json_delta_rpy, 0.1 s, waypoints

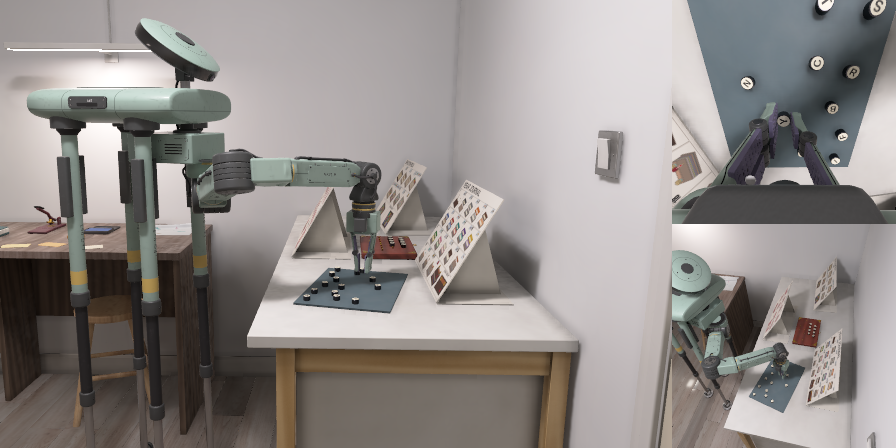R 687 -22 59, 0 0 -100, -100 -1 0, 16. Base. Camera 1022 -1515 462, -26 95 -19, 96 27 1

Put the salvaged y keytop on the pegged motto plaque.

{"arm": {"position": {"x": 5.6, "y": 140.5, "z": 16.3}, "rotation": {"roll": -0.2, "pitch": 0.1, "yaw": 5.3}, "grip": 0.07}, "base": {"forward": 0.4, "left": 0.2, "turn_left": 0.0}}
